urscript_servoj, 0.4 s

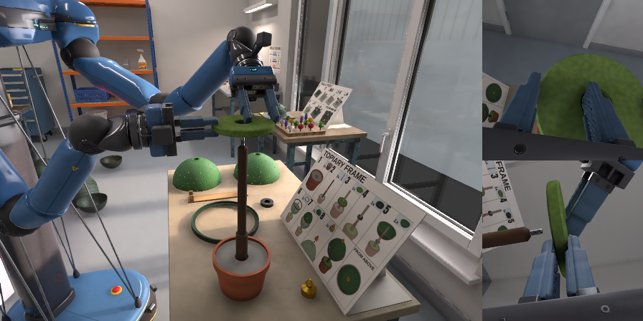R joints -4 19 120 33 -53 68, 663 -80 440, 87 50 1, -1 0 100, 13. L joints -9 61 72 37 -93 145, 753 -29 456, 39 -67 -63, -87 -50 0, 48. Torso joints 593. Base. Camera 871 -586 595, -25 89 -39, 96 28 1
servoj([-0.0639, 0.3276, 2.0902, 0.5846, -0.9294, 1.1909]) # right
rq_move(219) # right
servoj([-0.1599, 1.0571, 1.2500, 0.6507, -1.6316, 2.5234]) # left
rq_move(126) # left
set_torso([0.593])
set_base([0.000, 0.000, 0.0000])

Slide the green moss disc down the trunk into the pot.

servoj([-0.0638, 0.3275, 2.0905, 0.5856, -0.9294, 1.1902]) # right
rq_move(255) # right
servoj([-0.1603, 1.0628, 1.2521, 0.6504, -1.6373, 2.5282]) # left
rq_move(75) # left
set_base([0.000, 0.000, -0.0002])
